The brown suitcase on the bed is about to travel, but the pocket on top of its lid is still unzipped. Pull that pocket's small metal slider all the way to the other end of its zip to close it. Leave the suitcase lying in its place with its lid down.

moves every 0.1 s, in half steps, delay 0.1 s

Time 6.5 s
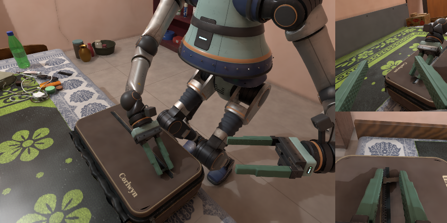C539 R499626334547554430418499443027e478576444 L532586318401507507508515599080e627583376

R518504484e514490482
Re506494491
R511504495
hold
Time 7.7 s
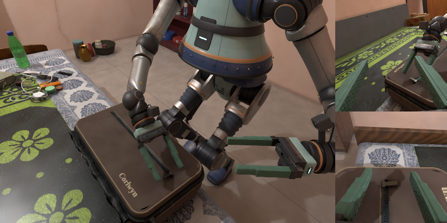C539 R500621331547553430417500444069e478574442 L532586318401507507508515599080e627583376

R456432505
R451438504
R455452503
R467466502
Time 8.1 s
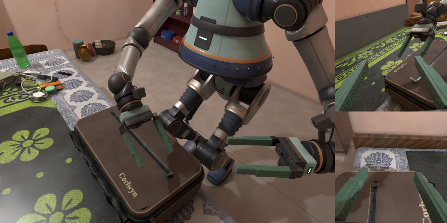C539 R490608332547553430417500444080e469569444 L532586318401507507508515599080e627583376

R477478502
R488488501
hold
hold
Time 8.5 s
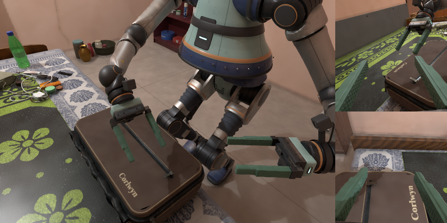C539 R486604332547553430417500444080e466566445 L532586318401507507508515599080e627583376

hold
hold
hold
hold
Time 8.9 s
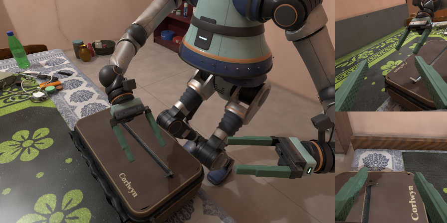C539 R486604332547553430417500444080e466566445 L532586318401507507508515599080e627583376

hold
hold
hold
hold
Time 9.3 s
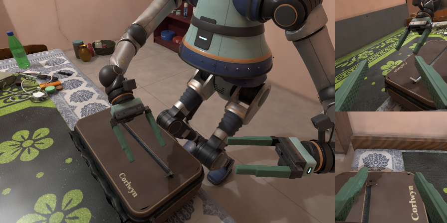C539 R486604332547553430417500444080e466566445 L532586318401507507508515599080e627583376

done
